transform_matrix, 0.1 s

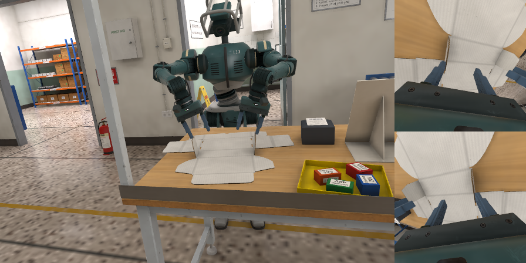R 620 -114 95, 2 34 -94, 0 -94 -34, 67. L 621 82 95, 1 -32 -95, 0 -95 32, 67. Base. Camera 1680 50 414, -95 -15 -28, -13 99 -11
right matrix: 1.000 -0.002 0.018 0.620 -0.008 -0.942 0.335 -0.114 0.016 -0.335 -0.942 0.095; gripper: 0.067
left matrix: 1.000 -0.001 0.005 0.621 0.001 -0.947 -0.321 0.082 0.005 0.321 -0.947 0.095; gripper: 0.067
base: 0.000 0.000 0.000

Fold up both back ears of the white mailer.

right matrix: 1.000 0.001 0.000 0.619 0.001 -0.953 0.304 -0.089 0.000 -0.304 -0.953 0.071; gripper: 0.054
left matrix: 1.000 -0.006 -0.008 0.620 -0.008 -0.957 -0.290 0.059 -0.006 0.290 -0.957 0.072; gripper: 0.054
